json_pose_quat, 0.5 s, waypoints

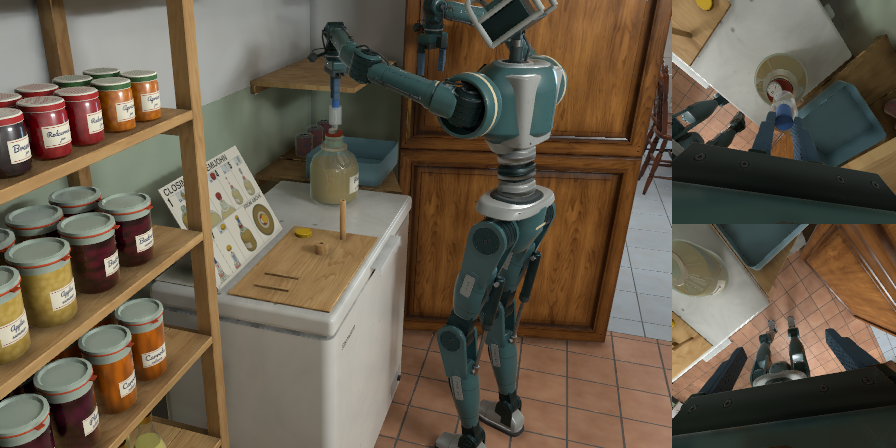R 399 -120 444, 0 0 -100, 0 -100 0, 110. L 591 159 368, 0 0 -100, 84 -54 0, 24. Base. Camera -842 1729 817, 62 -68 -40, -74 -67 0
{"right": {"position": [0.399, -0.120, 0.444], "rotation": [0.000, -1.000, 0.000, 0.000], "gripper": 0.110}, "left": {"position": [0.591, 0.159, 0.368], "rotation": [0.002, -0.876, -0.482, 0.001], "gripper": 0.024}, "base": [0.000, 0.000, 0.000]}

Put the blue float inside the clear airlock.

{"left": {"position": [0.591, 0.159, 0.344], "gripper": 0.018}}
